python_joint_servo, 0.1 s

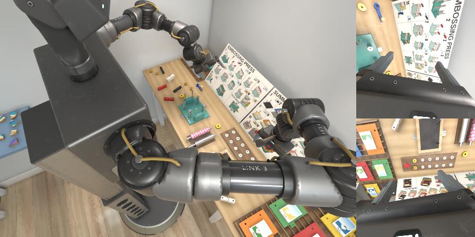R joints 96 42 -113 98 -71 2 145, 523 -335 286, 0 0 -100, 0 100 0, 110. L joints 78 31 -94 99 -55 -42 31, 636 169 280, 60 -10 -79, 71 -38 59, 110. Torso joints 945. Base. Camera 67 -413 1027, 27 47 -84, 84 -54 -4
right.servo_j([1.671, 0.740, -1.969, 1.712, -1.234, 0.028, 2.532])
right.gripper.move(0.110)
left.servo_j([1.353, 0.545, -1.642, 1.730, -0.962, -0.739, 0.533])
left.gripper.move(0.110)
torso.move(0.945)
base.move(0.000, 0.000, 0.000)

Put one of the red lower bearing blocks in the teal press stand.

right.servo_j([1.670, 0.741, -1.969, 1.713, -1.233, 0.027, 2.533])
left.servo_j([1.456, 0.659, -1.816, 1.831, -1.024, -0.511, 0.507])
